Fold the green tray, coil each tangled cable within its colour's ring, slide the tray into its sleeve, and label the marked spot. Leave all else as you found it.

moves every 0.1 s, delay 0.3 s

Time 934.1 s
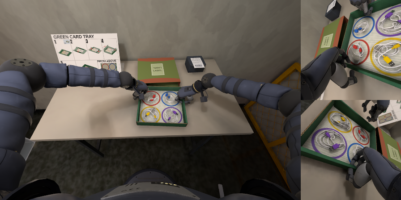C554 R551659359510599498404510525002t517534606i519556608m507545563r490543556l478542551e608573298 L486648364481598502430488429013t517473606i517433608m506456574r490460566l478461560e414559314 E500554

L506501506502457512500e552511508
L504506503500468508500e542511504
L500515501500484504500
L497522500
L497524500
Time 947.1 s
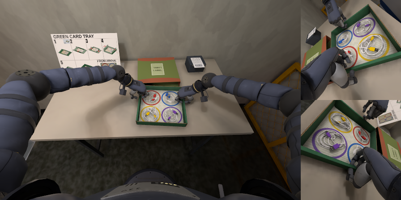C554 R551659359510599497404510525002t517534606i519556608m507545563r490543556l478542551e608572298 L484652362491600498402491484013t517473606i517433608m506457574r490459566l478460560e413569312 E500554

L499514501
L499509502
hold
hold
Lm499499503
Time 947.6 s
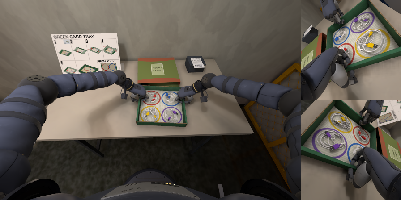C554 R551659359510599497404510525002t517534606i519556608m507545563r490543556l478542551e608573298 L484659363492600498402492484013t517473606i517433608m507457572r490459566l478460560e415573312 E500554

Lt500496500i500504500
Lt500495500i500505500
Li500505500
Li501505500
Lt500498500i501505500
Li501505500
Lt500497500i500505500
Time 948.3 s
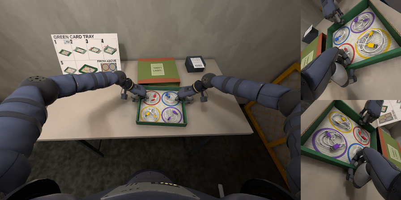C554 R551659359510599497404510525002t517534606i519556608m507545563r490543556l478542551e608573298 L484659363492600499402492484006t517469606i518438608m506457572r490459566l478460560e415573312 E500554

Lt500501500i500505500
Lt500502500i500503500m500500502
Lt501498499i501503498r500500499
Lt501494497i501506496m500500499r500500497l501500498
Lt501492497i502508495m500500497
Lr500500497l501499497
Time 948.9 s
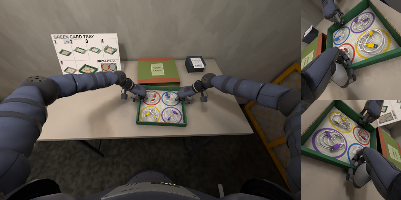C554 R551659359510599497404510525002t517534606i519556608m507545563r490543556l478542551e607573298 L484659363492600499402492484003t517469606i518444609m506457572r490459566l478460560e415573312 E500554

Lm501500497r500500497
Lm501500497l500500498
Lt500494497m500500497r500500497l500500498
hold
R501501501 L499502499i500507496m500500497r499500497l500499498
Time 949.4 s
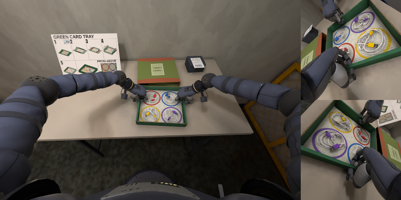C554 R551659359510599497404510525002t517534606i519556608m507545563r490543556l478542551e608573298 L484659363492600499402492484001t518466606i520444608m506457569r490459562l479460557e416573312 E500554

R501501505500498500500 L499501498500498501500
R500500509500496500500t501505498 L499500498500496500500m500499498r500499498l500499498
R500499511500495500500 L499500499499495500500
R500499511500495499500 L499499499499495500500
R500498511500495499500 L499499498500495501500m500499499r500499499l500500498
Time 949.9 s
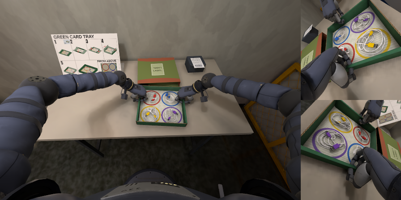C554 R552659360510599498403510523002t517534606i519556608m507545563r490543556l478542551e606573299 L484659363492600499402491482001t517466606i519443608m507457564r490460558l478459553e415573312 E500554

R500498510500496500500 L499498498500495500500
R500498506500497500500 L499498499500497500500
R500499502 L499499500r499499499
hold
hold
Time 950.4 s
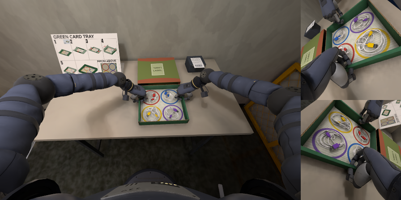C554 R551659365510599498402510515002t517534606i518556608m507545563r490543556l478542551e601575302 L484659362492600497404492474001t517466606i519443608m506455562r490458556l478458551e413571312 E500554

R500499506 L499500507
R500499513 L499500514
R500500517 L498500517
R499501517 L498500517
R499500516 L499500516
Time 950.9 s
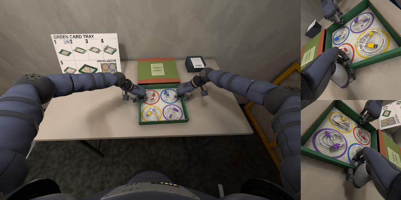C554 R551658367510599498402510514002t517534606i518556608m507545563r490543556l478542551e598576303 L484659364492600497404492474001t517466606i519443608m506455562r490457556l478458551e415572312 E500554

R500499515 L499499516
R500499516 L499500516
R500500515 L498500515e513501503
R500501510 L499501509
R500502504 L499502504
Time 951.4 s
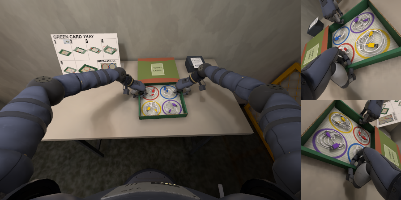C554 R551658376510599498402510514002t517534606i518556608m507545563r490543556l478542551e588578308 L484659373492600497404492474001t517466606i519443608m506455562r490457556l478458551e422575313 E500554

hold
hold
Rt500504498i501495497 Lt501496498i501506497
Rt500501499i500498499 Lt500499499i500502499
Rt500499500i500501500 Lt500501500i500499500
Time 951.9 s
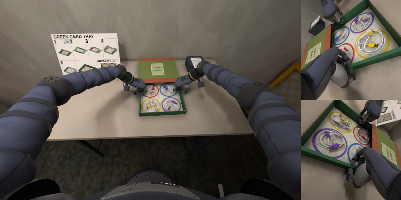C554 R551659380510599498402510514002t517534606i519556608m507545563r490543556l478542551e584579310 L483659376492600497404492474001t517466606i519443608m506455562r490457556l478458551e424575314 E500554

Rt500497500i500502500 Lt500502500i500498500
Rt500496501i499503500 Lt500504501i500497500
Rt500495500i499504500 Lt500505500i500496500
Rt500498500i499505500m500499505r500498504l500498504 Lt500503500i499495500m500501505r500500503l500501504
Rm500498507r500499504l500499503 Lm500501506r500501504l500501503
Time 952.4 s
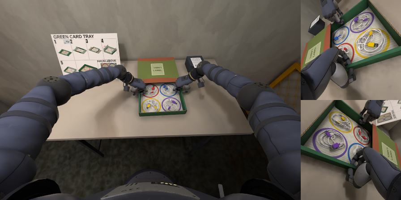C554 R551659379511599498402511514006t517531606i518559608m507545563r490543556l478542551e584579309 L483659376492600497404491474004t517468606i518441608m506455562r490457556l478458551e424575314 E500554

Rm500498507r500498507l501498506 Lt500499501m500500506r500502507l501502505
Rt500501500i500501500m500500506r500500504l501500503 Lm500500504r500501504l501500503
Rm500500503r500500503l500500503 Lm500500504r500499503l500500503
Rm499500504r500500502l500500502 Lm500500505r500500502l500500503
Rm499501504r500500502 Lm500500506r500500502l500500502
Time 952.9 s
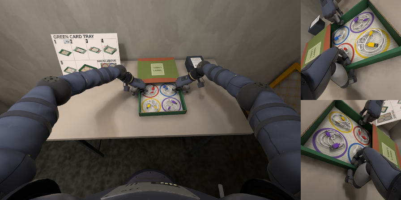C554 R551659380511599498402511514009t517529606i518564608m507543570r490541562l478540556e584578310 L483659376492600497404491474009t517470607i518436608m506456568r490459562l478460556e424575314 E500554

R500500500m499501505 L500500500m500499507
R500493500500501501500m500501505r500499501l501500501 L500493500500499500500m499499507r500501501l501500501
R500485500500502502500m500501505r500499501e515489498 L500485500500498499500m499499507r500501501
R500478500500503503500m500501501r500499501e517486498 L500479500500498499500m500500502
R500478500501503502500m500500499l500499501 L500478500500498499500m500500499r500500501l500501501
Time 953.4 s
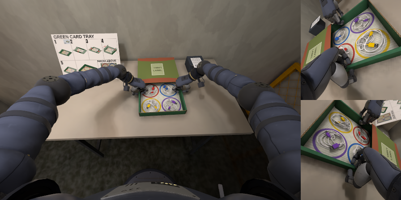C554 R551657379510599498402510515009t517530607i518564608m506543575r490541565l478540558e586578309 L483657376492600498404492473009t517470607i518436608m506456575r490459565l478460559e423574314 E500554

R500486499m500500498 L500486499m500500497r500500501
hold
Rm500500499 Lm500500498
hold
hold
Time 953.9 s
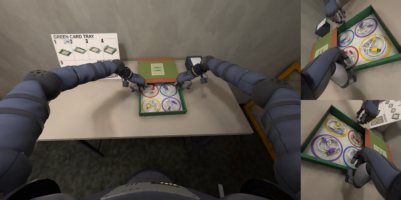C554 R551649380507600499402507518009t517530606i518564608m506544575r490540566l479539560e592573308 L483649376493600498405493470009t517470607i518436608m506456576r490460566l478461560e419569315 E500554

hold
hold
L501499500
hold
hold
